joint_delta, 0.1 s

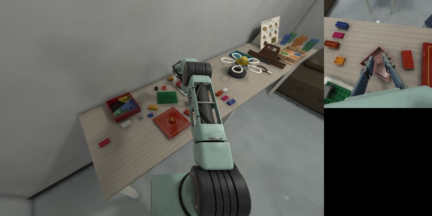R joints 3 72 5 52 144 -79 134, 609 -152 53, -30 -50 -81, -86 50 0, 30. Torso joints 375. Base. Head -3 50. Camera -3 131 726, 64 -3 -77, -5 -100 0

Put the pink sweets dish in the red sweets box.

R501508500494499503500494 B500500500
